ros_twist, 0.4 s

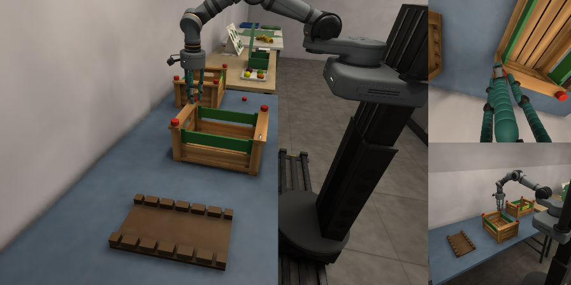R 683 90 960, 1 -2 -100, -91 41 -2, 38. Base. Camera 396 977 1361, 17 -81 -56, -97 -23 3

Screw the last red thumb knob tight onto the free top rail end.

twist: {linear: {x: -0.003, y: -0.004, z: 0.055}, angular: {x: 0.00, y: 0.00, z: 0.01}}
gripper: {position: 0.049}
cmd_vel: {linear: {x: 0.000, y: 0.000}, angular: {z: 0.000}}
